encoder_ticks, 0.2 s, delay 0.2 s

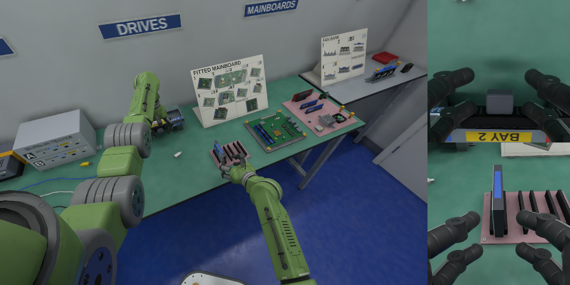R joints -20 -43 76 61 34 -43 74, 547 34 931, 70 51 -50, 59 -81 1, 34, tips 18 -25 147, 18 25 147, -18 25 147, -18 -25 146. L joints 18 55 19 19 38 -114 -34, 659 380 938, -1 0 -100, -59 81 1, 48, tips 19 32 146, 18 -31 147, -18 -31 146, -18 33 147. Torso joints 733. Base. Camera 100 10 1577, 64 13 -76, 20 -98 0
1818,1561,2907,2739,2432,1561,2892,34,18,-25,147,18,25,147,-18,25,147,-18,-25,146,2249,2671,2261,2263,2476,751,1660,48,19,32,146,18,-31,147,-18,-31,146,-18,33,147,733,0,0,2048

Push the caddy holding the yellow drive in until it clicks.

1817,1566,2906,2734,2431,1560,2894,34,18,-25,147,18,25,147,-18,25,147,-18,-25,146,2249,2661,2272,2264,2475,751,1660,48,19,32,146,18,-32,147,-18,-32,147,-18,31,147,733,1,0,2048
